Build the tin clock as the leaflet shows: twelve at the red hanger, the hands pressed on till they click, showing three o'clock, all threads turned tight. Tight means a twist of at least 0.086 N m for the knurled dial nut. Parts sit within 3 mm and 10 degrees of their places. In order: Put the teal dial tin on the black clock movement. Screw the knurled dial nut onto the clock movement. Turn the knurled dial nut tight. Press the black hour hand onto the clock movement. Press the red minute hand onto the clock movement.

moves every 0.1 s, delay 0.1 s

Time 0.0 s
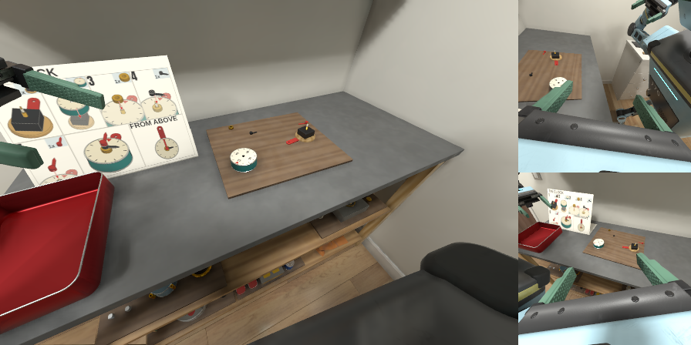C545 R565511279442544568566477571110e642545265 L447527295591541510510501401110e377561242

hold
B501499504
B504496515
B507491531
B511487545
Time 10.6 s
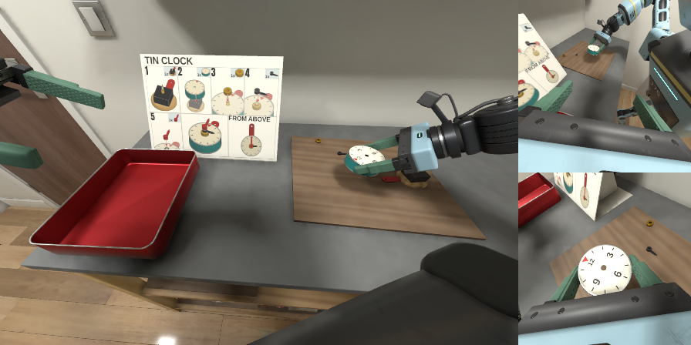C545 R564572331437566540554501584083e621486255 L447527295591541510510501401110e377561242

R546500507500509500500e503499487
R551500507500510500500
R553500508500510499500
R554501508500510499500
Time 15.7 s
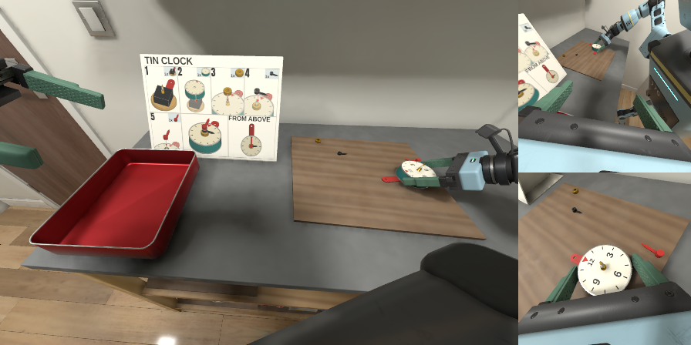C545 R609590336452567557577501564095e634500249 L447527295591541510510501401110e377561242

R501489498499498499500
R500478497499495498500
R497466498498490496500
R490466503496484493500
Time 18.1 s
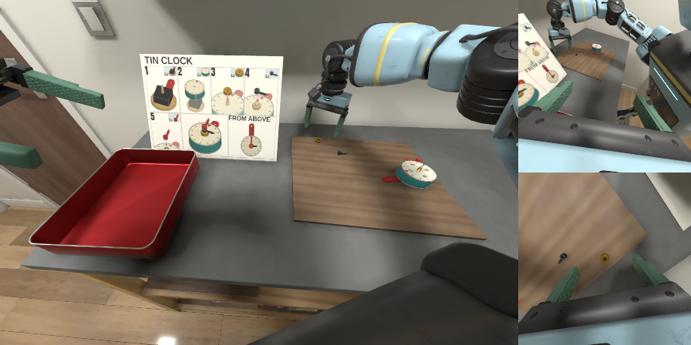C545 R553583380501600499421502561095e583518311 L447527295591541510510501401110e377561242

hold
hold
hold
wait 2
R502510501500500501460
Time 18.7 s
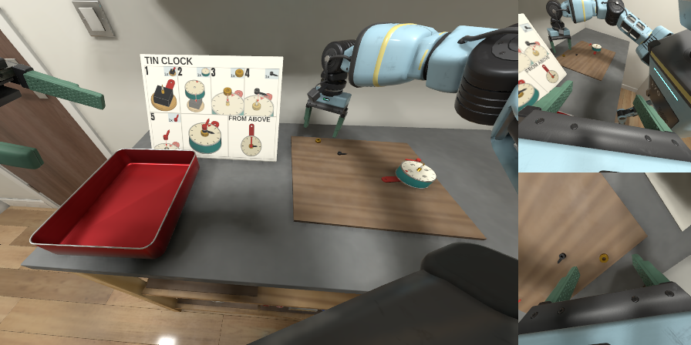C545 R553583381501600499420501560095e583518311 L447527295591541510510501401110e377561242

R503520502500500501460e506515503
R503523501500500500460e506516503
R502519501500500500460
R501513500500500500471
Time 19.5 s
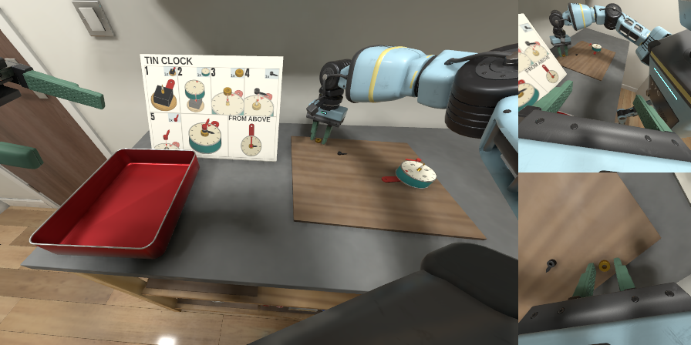C545 R554594381500600499420501560033e585524312 L447527295591541510510501401110e377561242

hold
hold
R500500500500500500466
hold
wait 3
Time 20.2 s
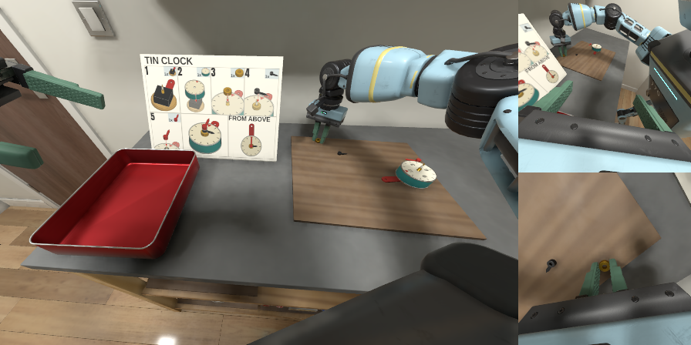C545 R554594381500600499420501560019e585524312 L447527295591541510510501401110e377561242

hold
R502490499500499500500
R505480496500497500500
R514472489501493500500
R524471480500490500500
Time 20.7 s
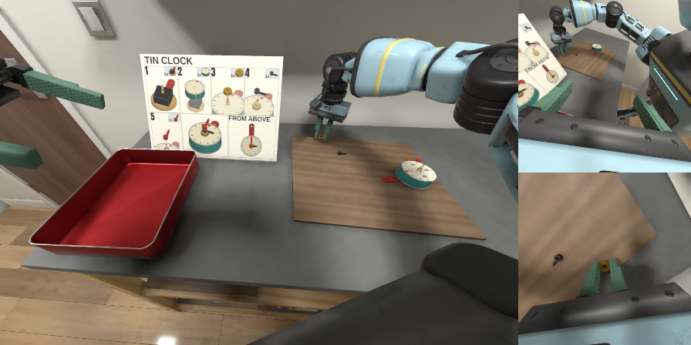C545 R556588380500600499418501558019e586522311 L447527295591541510510501401110e377561242

R535477471500488500500
R543486464499487500500
R547491461499486500500e556501466
R548492461499485500500e554508463
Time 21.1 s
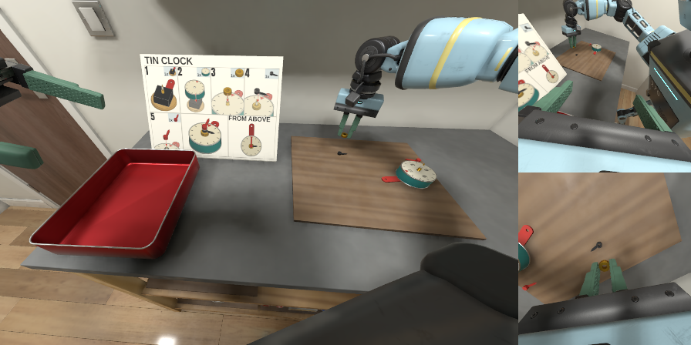C545 R572579367500600500409500542019e605515301 L447527295591541510510501401110e377561242

R547492461499485500500e549512462
R547492461499485500500e545518461
R546493462500486500500
R545495463499486499500
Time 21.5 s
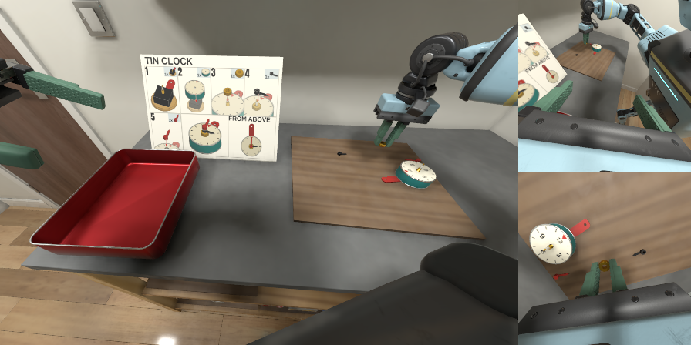C545 R592576350500600500402500520019e627521284 L447527295591541510510501401110e377562242

R538498469499488499500
R530500476499491499500
R522500482499494499500
R516500487499496500500
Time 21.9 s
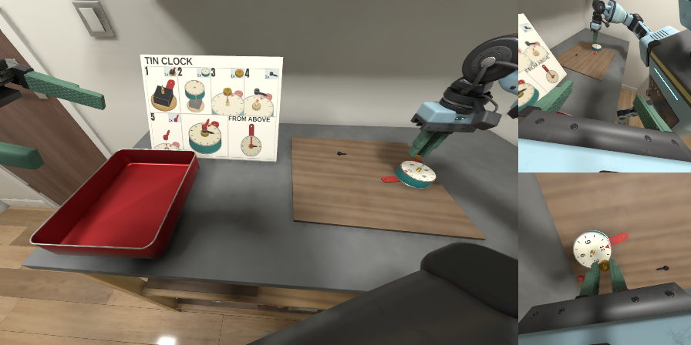C545 R607575338500600500400500504019e639533270 L447527295591541510510501401110e377562242

R510500492500497500500
R507500495500498500500
hold
hold
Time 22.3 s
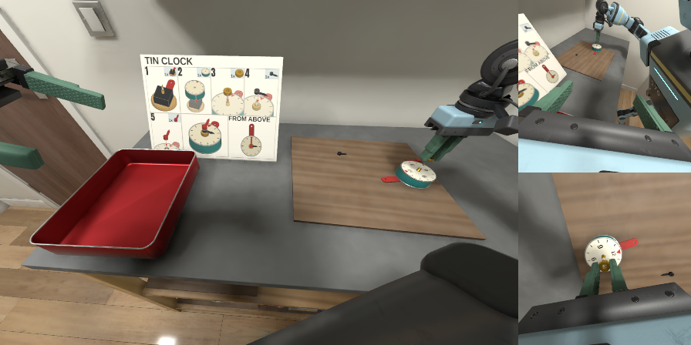C545 R611575334500600500400500500019e641539266 L447527295591541510510501401110e377562242

hold
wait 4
R500501500
R501504500
R501506500
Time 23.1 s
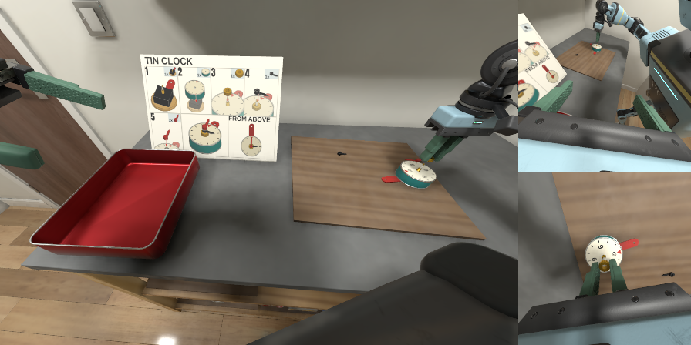C545 R611575334500600499400500500019e641539266 L447527295591541510510501401110e377562242

R501506501501500499500
R501505501
R500505500
R500505500
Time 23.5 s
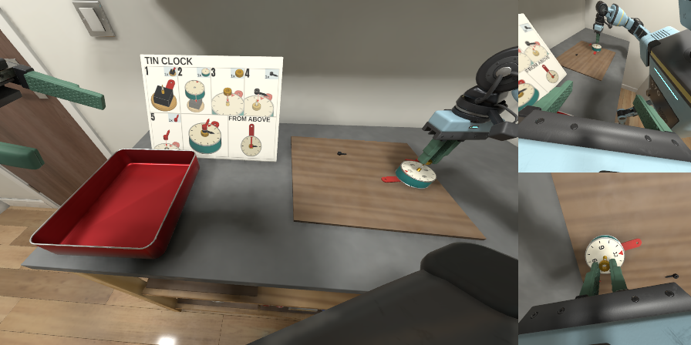C545 R611578334501600500400501500019e641540266 L447527295591541510510501401110e377561242

R500505500
R500505500
R500506500
R500506500
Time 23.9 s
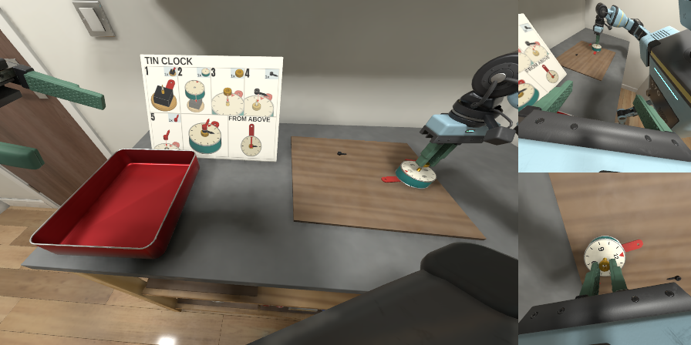C545 R611580334501600500400501500019e641541265 L447527295591541510510501401110e377561242

R500506500
R500506500
R500505500
R500505500
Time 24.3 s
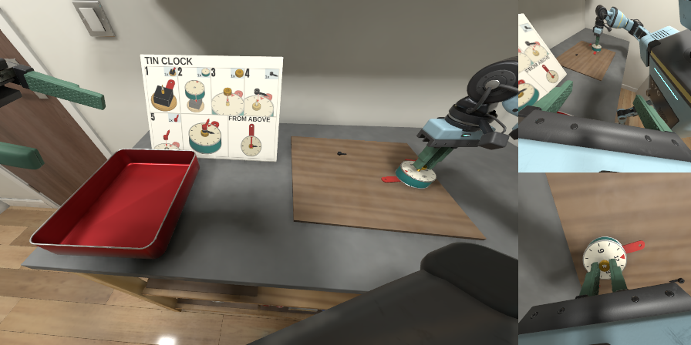C545 R611582334501600500400501500019e642541265 L447527295591541510510501401110e377561242

R500504500
R500503500
R500503500
R500504500
hold
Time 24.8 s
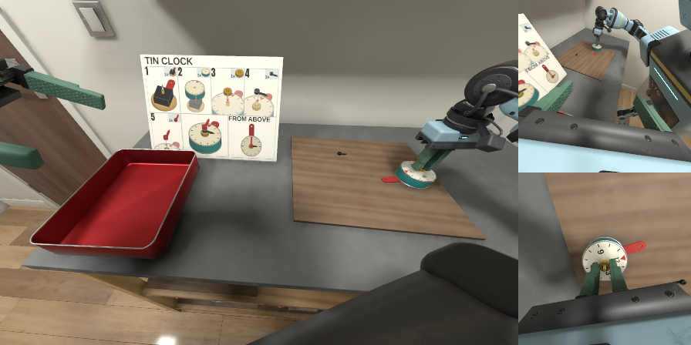C545 R611584335501600500400501500019e642542265 L447527295591541510510501401110e377562242

hold
R500504500500521500500
R500504500500543501500
R500504500500552501500
R500504500500553501500
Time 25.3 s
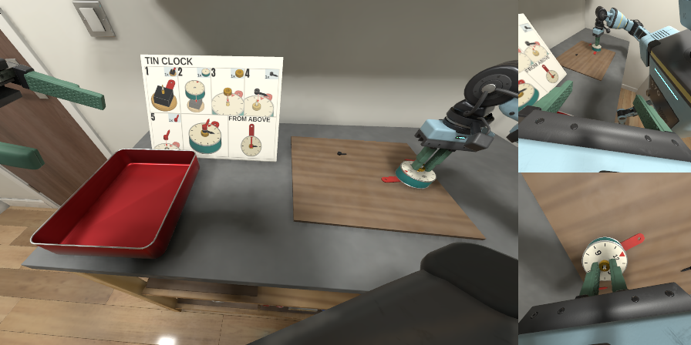C545 R611584335501600501405501530019e642542265 L447527295591541510510501401110e377562242

R500504500500553501500
R500504500500553501500
R500504500500553501500
R500504500500553501500
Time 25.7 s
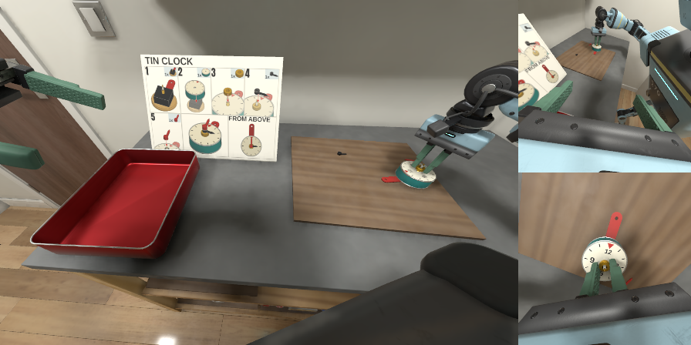C545 R611584335501600500453500589019e642542265 L447527295591541510510501401110e377562242

R500504500500553501500
R500504500500553500500
R500504500500553500500
R500504500500553501500
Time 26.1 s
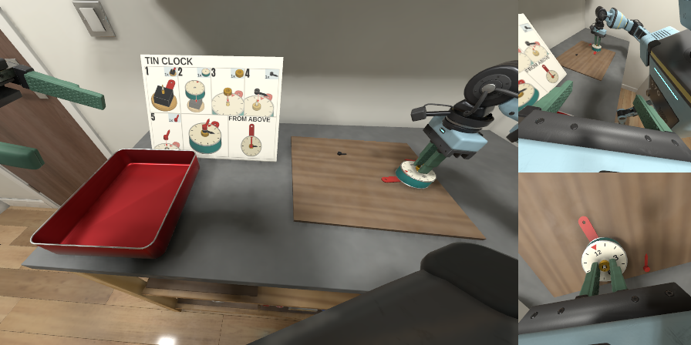C545 R611584335501600500529500596019e642542265 L447527295591541510510501401110e377562242

R500504500500553501500
R500504500500553500500
R500504500500553500500
R500504500500553501500
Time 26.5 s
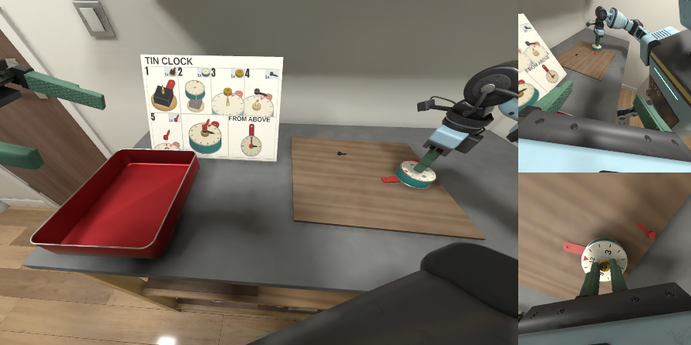C545 R611584335501600500588499548019e642542265 L447527295591541510510501401110e377562242

R500504500500553501500
R500504500500553500500
R500504500500553500500
R500504500500553501500
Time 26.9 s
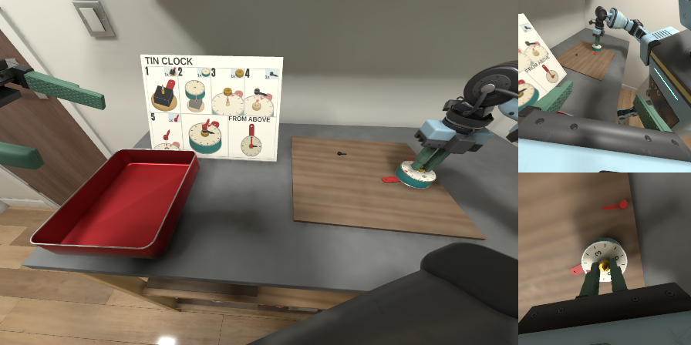C545 R611584335501600500596499472019e642542265 L447527295591541510510501401110e377562242

R500504500500553501500
R500504500500553501500
R500504500500553500500
R500504500500553500500
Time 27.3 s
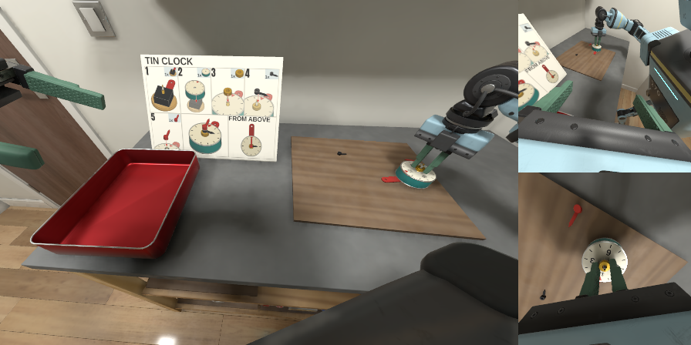C545 R611584335501600500549500413019e642542265 L447527295591541510510501401110e377562242

R500504500500553501500
R500504500500550501500
R500503500500532500500
R500502500500513500500
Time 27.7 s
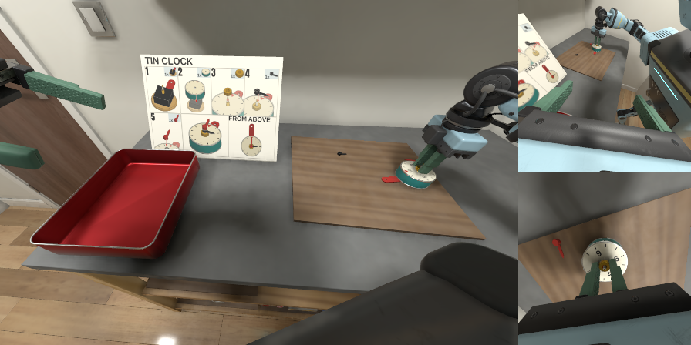C545 R611584335501600500475500403019e642542265 L447527295591541510510501401110e377562242

R500502500500504500500
hold
hold
hold
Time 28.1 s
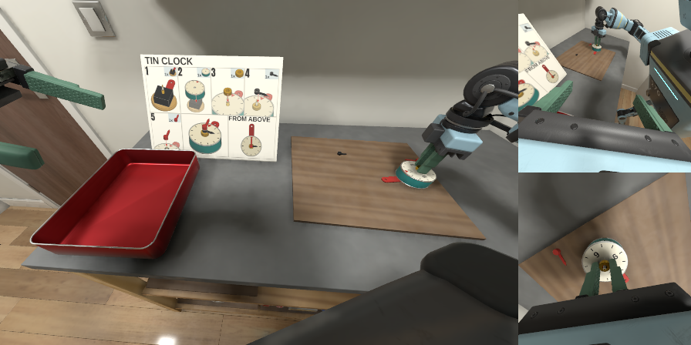C545 R611584334501600500463500407019e642542265 L447527295591541510510501401110e377561242

R500501500
hold
hold
R500501500500500500510
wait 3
R500499500500487500500
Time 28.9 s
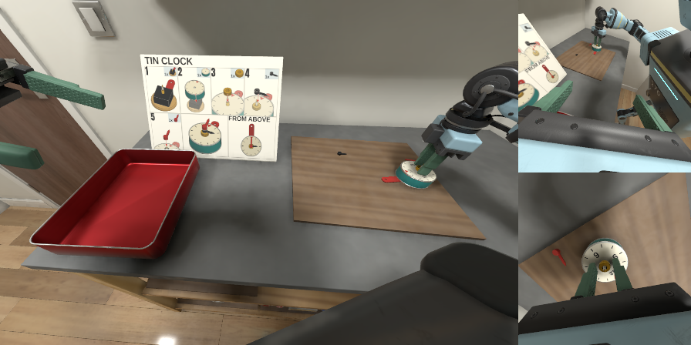C545 R611584334501600500463500407029e642542265 L447527295591541510510501401110e377561242

R500499500500463500500
R500500500500446500500
R500500500500441500500
R500500500500441500500
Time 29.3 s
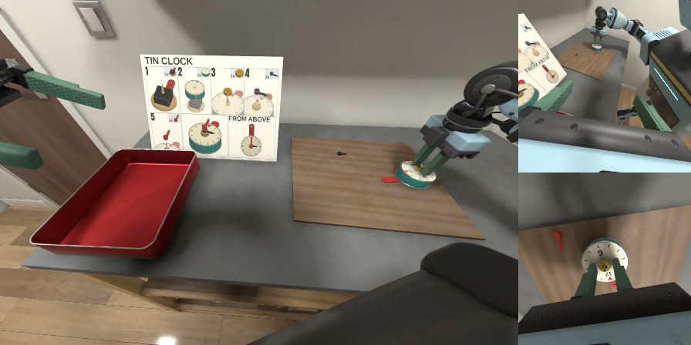C545 R611584334501600500509500400029e642542265 L447527295591541510510501401110e377561242

R500500500500440499500
R500500500500440499500
R500500500500440500500
R500500500499440500500
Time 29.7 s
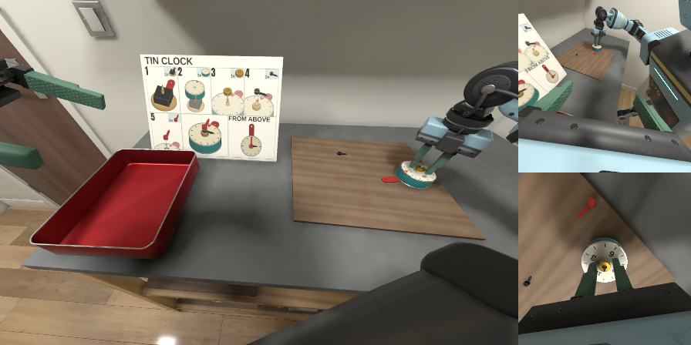C545 R611584334501600500583499444029e642542265 L447527295591541510510501401110e377561242

R500500500500440499500
R500500501500440500500
R500500500500440500500
R500499500500440500500
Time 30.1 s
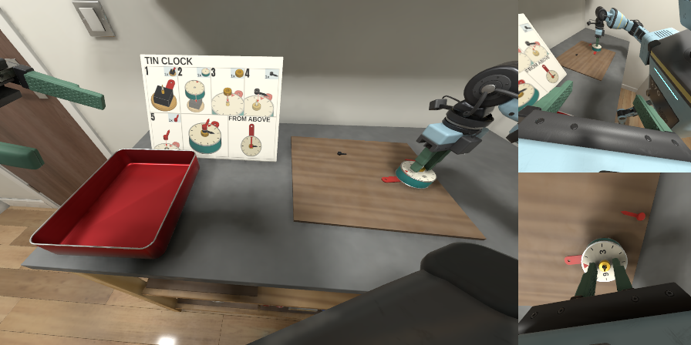C545 R611584334501600500595499530029e642542265 L447527295591541510510501401110e377561242

R500500500500440499500
R500500500500440499500
R500500500500441500500
R500500500499441500500
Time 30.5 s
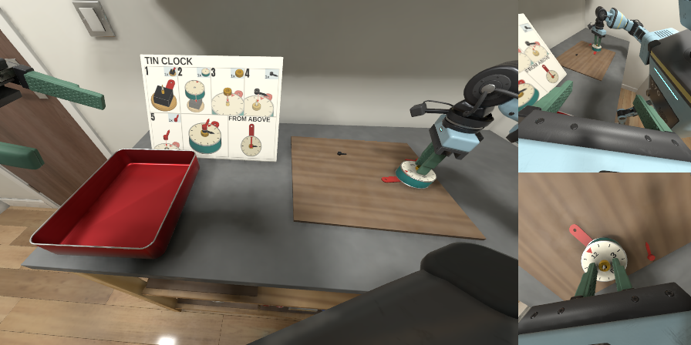C545 R611584334501600500537499593029e642542265 L447527295591541510510501401110e377561242

R500500500499440499500
R500500500500440500500
R500500500500440500500
R500500500500440500500
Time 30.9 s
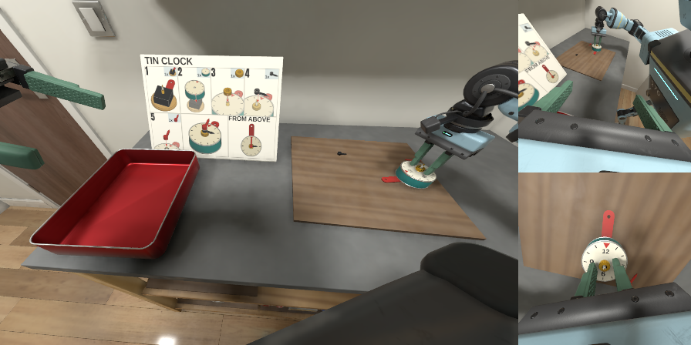C545 R611584334501600500451500587029e642542265 L447527295591541510510501401110e377561242

R500500500500440499500
R500500500500453499500
R500500500500477500500
hold
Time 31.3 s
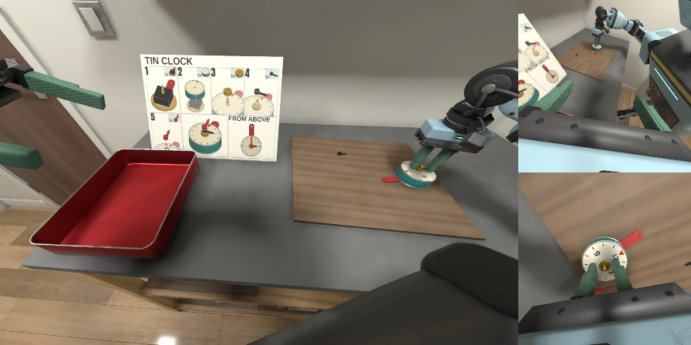C545 R611584334501600500403501524029e642542265 L447527295591541510510501401110e377561242

hold
hold
R500500500500500500471
hold
hold
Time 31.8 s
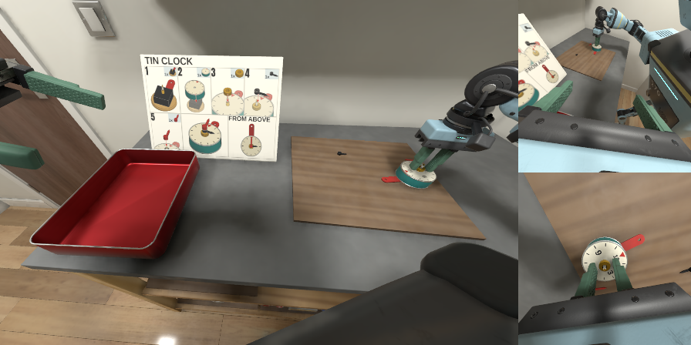C545 R611584334500600500402500518022e642542265 L447527295591541510510501401110e377561242

hold
R500501500500502500500
R500502500500504500500
R500503500500516500500
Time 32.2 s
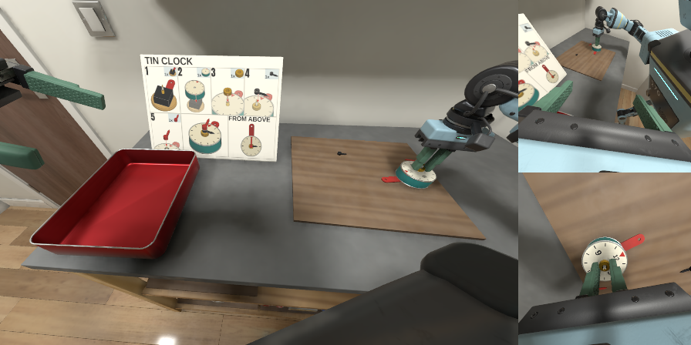C545 R611584335500600501402500520018e642542265 L447527295591541510510501401110e377562242

R500503500500534500500
R500503500500547500500
R500503500500552501500
R500503500500552501500
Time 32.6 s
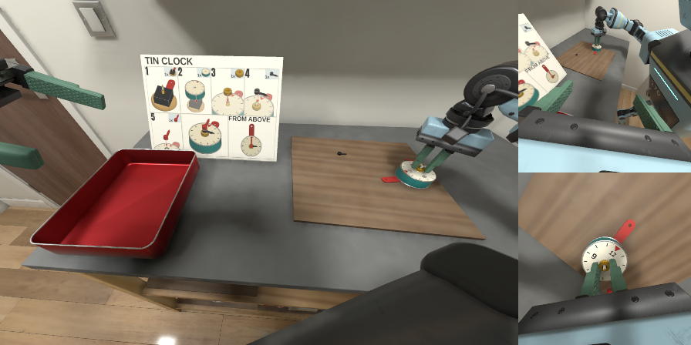C545 R611584335501600500425500567018e642542265 L447527295591541510510501401110e377562242

R500503500500552501500
R500503500500553501500
R500503500500553501500
R500503500500553500500
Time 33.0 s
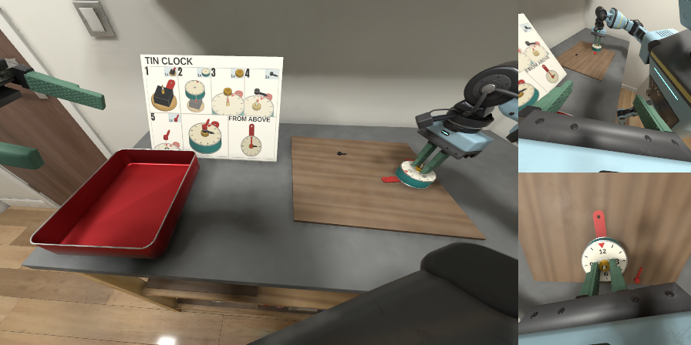C545 R611584335501600500493500600018e642542265 L447527295591541510510501401110e377562242

R500503500500552500500
R500504500500552501500
R500504500500553501500
R500503500500553500500
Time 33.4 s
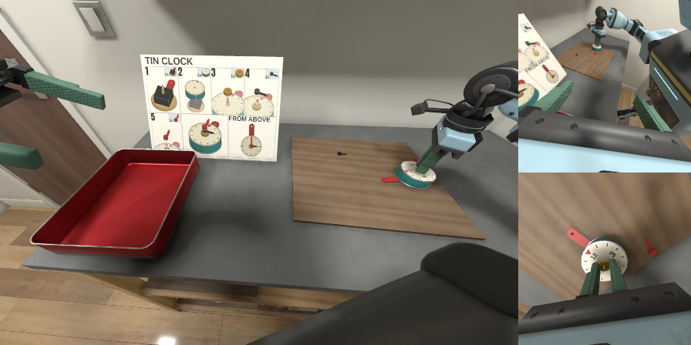C545 R611584335500600500565500576018e642542265 L447527295591541510510501401110e377562242

R500504500500553500500
R500504500500553500500
R500504500500552500500
R500504500500552501500
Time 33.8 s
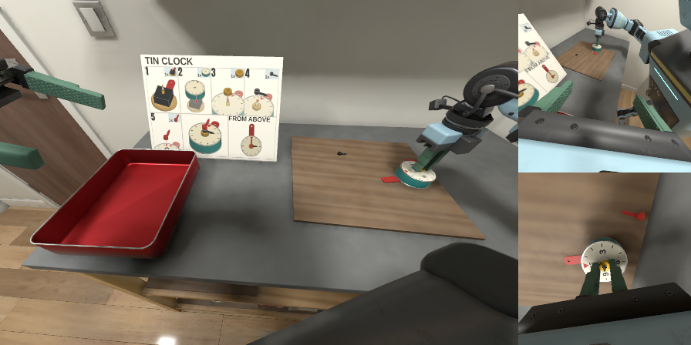C545 R611584335501600500600499509018e642542265 L447527295591541510510501401110e377562242

R500504500500553501500
R500504500500553500500
R500504500500552500500
R500504500500552500500
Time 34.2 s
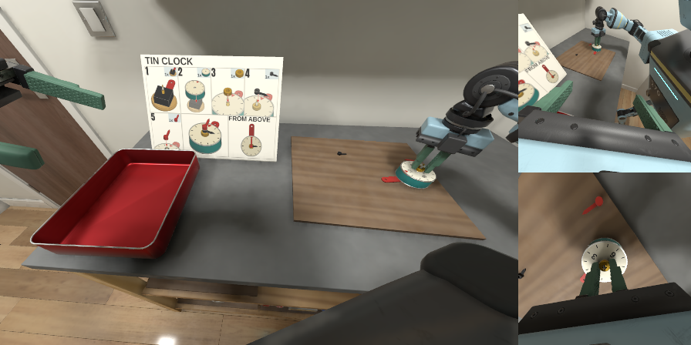C545 R611584335501600500578499437018e642542265 L447527295591541510510501401110e377562242

R500504500500553501500
R500504500500553501500
R500504500500553500500
R500504500500552500500
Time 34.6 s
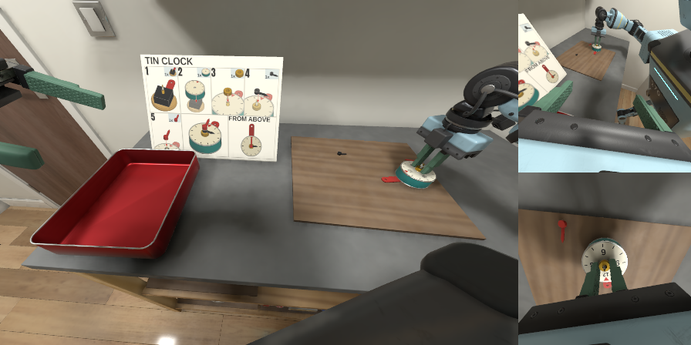C545 R611584335501600500512500401018e642542265 L447527295591541510510501401110e377562242

R500504500500552501500
R500503500500542501500
R500502500500522500500
R500502500500507500500
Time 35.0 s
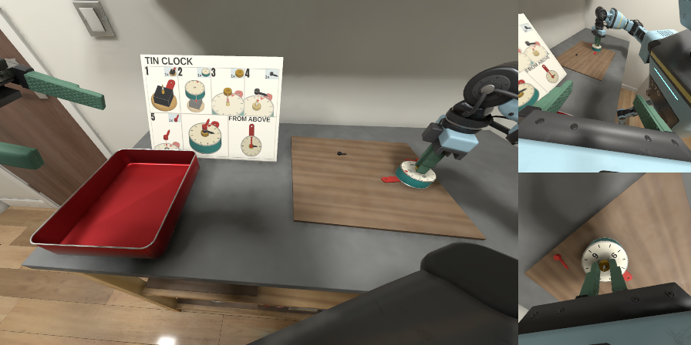C545 R611584335501600500449501414018e642542265 L447527295591541510510501401110e377562242

R500502500500502500500
hold
hold
R500502500500500500511
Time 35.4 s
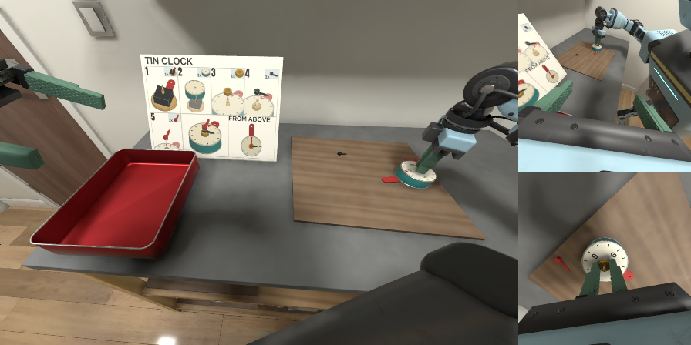C545 R611584335501600500446501416018e642542265 L447527295591541510510501401110e377562242

hold
hold
hold
R500499500500488500500
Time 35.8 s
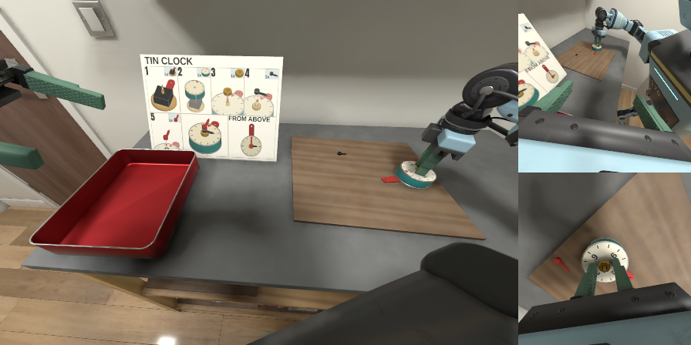C545 R611585334501600500447501416029e642542265 L447527295591541510510501401110e377561242

R500499500500465500500
R501500500500449500500
R500500500500444500500
R500500500500443499500
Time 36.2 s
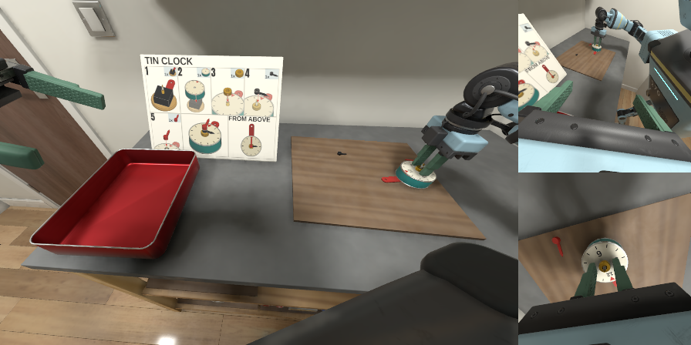C545 R611585334500600500498500400029e642543265 L447527295591541510510501401110e377561242

R500500500500443499500
R500500500499443499500
R500500500500443500500
R500500500500443500500
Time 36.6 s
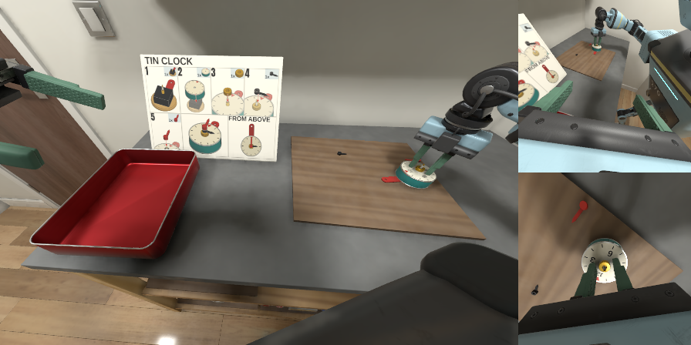C545 R611584334501600500574499433029e642542265 L447527295591541510510501401110e377562242

R500500500500443500500
R500499500500443499500
R500500500500443500500
R500500500500443500500
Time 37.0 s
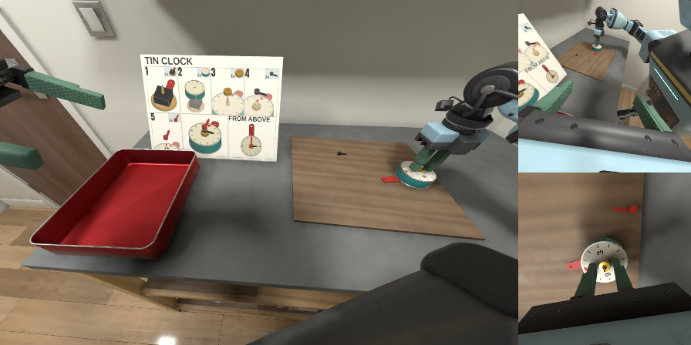C545 R611584334501600500599499511029e642542265 L447527295591541510510501401110e377561242

R500500500500443500500
R500499500500443499500
R500499500500443499500
R500500500500443499500
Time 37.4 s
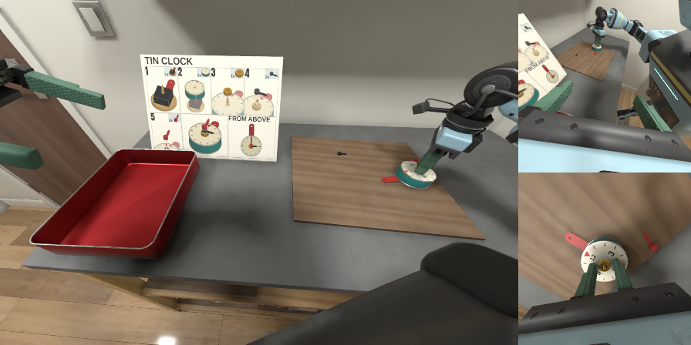C545 R611584334501600500557499582029e642543265 L447527295591541510510501401110e377561242

R500500500499443500500
R500500500499443500500
R500500500500443500500
R500500500500443500500
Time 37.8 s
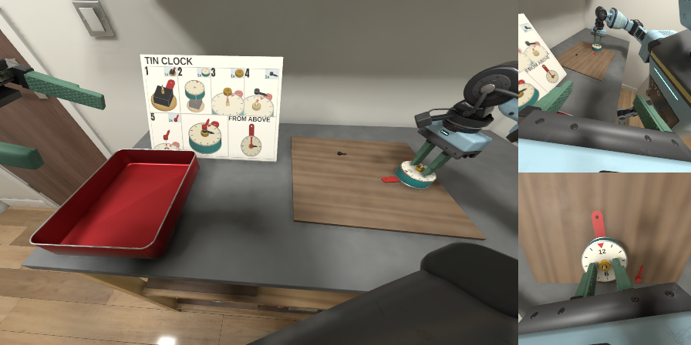C545 R611584334501600500477500597029e642542265 L447527295591541510510501401110e377562242

R500500500500443500500
R500500500500443499500
R500500500500443499500
R500499500500456500500
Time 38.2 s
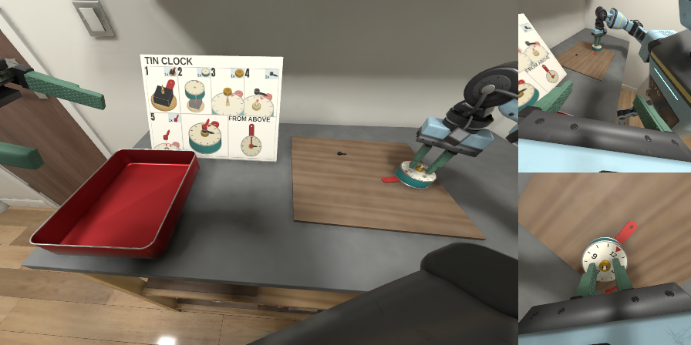C545 R611584334501600500411501547029e642542265 L447527295591541510510501401110e377561242

R500500500500479500500
hold
hold
R500500500500500500500
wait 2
R500500500500500500471
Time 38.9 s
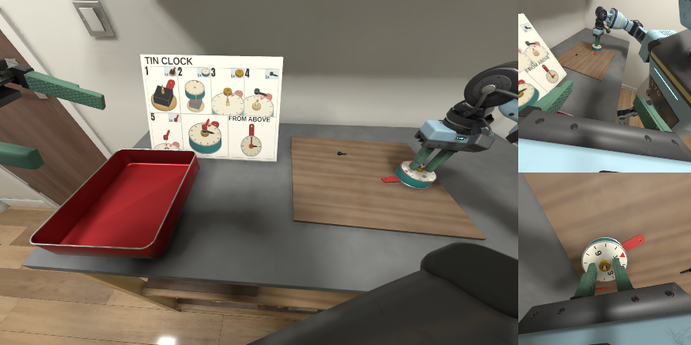C545 R611584334501600500402500519029e642543265 L447527295591541510510501401110e377561242

hold
hold
hold
R500500500500502500500
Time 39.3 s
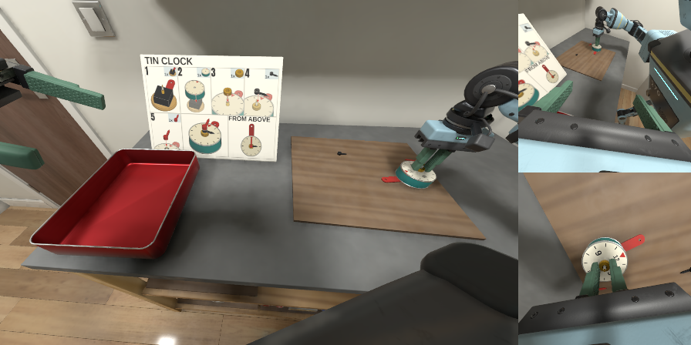C545 R611584334501600500402500519018e642543265 L447527295591541510510501401110e377562242

R500502500500504500500
R500503500500515500500
R500503500500534500500
R500503500500547500500
